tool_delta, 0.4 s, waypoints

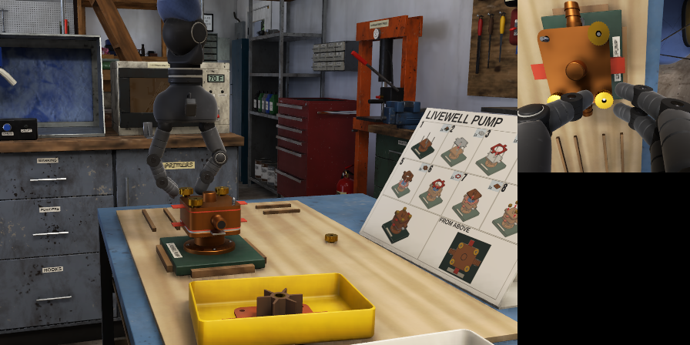R -127 196 1060, 0 100 0, -99 0 -17, 27, tips 0 -25 176, 15 24 177, -15 25 177. Base. Camera 331, 0 16 99, 100 -1 0

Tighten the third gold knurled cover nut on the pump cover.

R498500500500500411499t500500500i500500500m500501500 B500500500
